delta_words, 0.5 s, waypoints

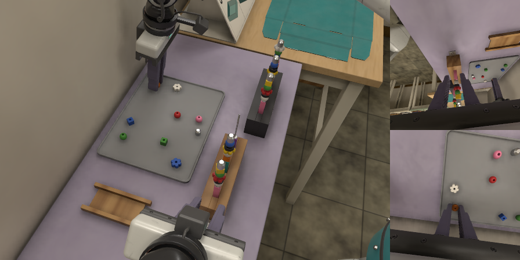R -80 585 597, -12 99 5, -34 0 -94, 17. L 33 494 223, 24 71 66, -94 1 33, 28. Base. Camera 605, 2 79 61, 100 -3 0

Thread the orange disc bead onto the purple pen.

R right 8 up 30 near 11 tipaway 0 close 17 L right 0 B500500500
